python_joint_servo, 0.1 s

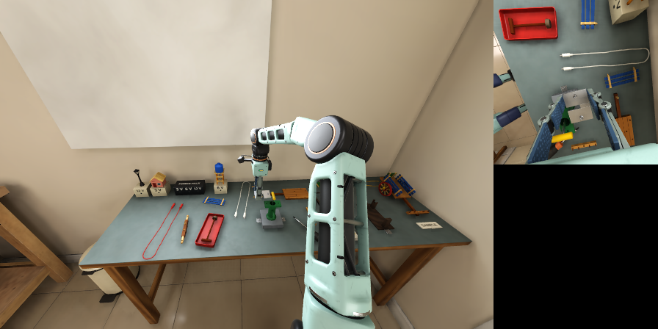R joints 29 41 38 80 -26 67 -71, 597 -45 150, 1 1 -100, 99 -12 1, 53. Torso joints 306. Base. Camera 8 119 666, 84 -16 -51, -18 -98 0
arm.servo_j([0.506, 0.717, 0.672, 1.402, -0.450, 1.172, -1.236])
arm.gripper.move(0.053)
torso.move(0.306)
base.move(0.000, 0.000, 0.000)

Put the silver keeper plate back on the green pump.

arm.servo_j([0.556, 0.712, 0.666, 1.406, -0.448, 1.170, -1.289])
arm.gripper.move(0.044)
